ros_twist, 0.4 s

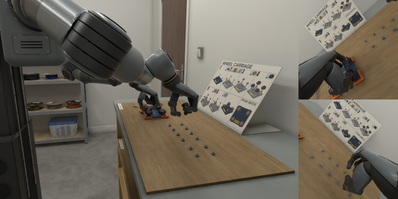R 509 -109 999, 0 0 -100, 98 19 0, 8, tips 17 29 108, 25 64 109, 6 43 75, -13 40 66. L 437 163 948, 0 2 -100, -100 -5 0, 1, tips 17 -33 107, 25 -56 109, 6 -44 66, -13 -41 58. Base. Camera 243 -835 1243, 19 95 -23, 98 -19 0

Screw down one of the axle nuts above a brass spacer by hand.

right_twist: {linear: {x: 0.000, y: 0.000, z: 0.000}, angular: {x: 0.00, y: 0.00, z: 0.00}}
right_gripper: {position: 0.009}
right_thumb: {thumb_x: 0.000, thumb_y: 0.000, thumb_z: 0.000}
right_index: {index_x: 0.000, index_y: 0.000, index_z: 0.000}
right_middle: {middle_x: 0.000, middle_y: 0.000, middle_z: 0.000}
right_ring: {ring_x: 0.000, ring_y: 0.000, ring_z: 0.000}
left_twist: {linear: {x: 0.002, y: -0.007, z: -0.001}, angular: {x: 0.00, y: 0.02, z: -2.06}}
left_gripper: {position: 0.000}
left_thumb: {thumb_x: 0.001, thumb_y: -0.007, thumb_z: -0.004}
left_index: {index_x: -0.003, index_y: 0.007, index_z: -0.006}
left_middle: {middle_x: 0.000, middle_y: -0.003, middle_z: -0.002}
left_ring: {ring_x: 0.000, ring_y: -0.003, ring_z: -0.005}
cmd_vel: {linear: {x: 0.000, y: 0.000}, angular: {z: 0.002}}
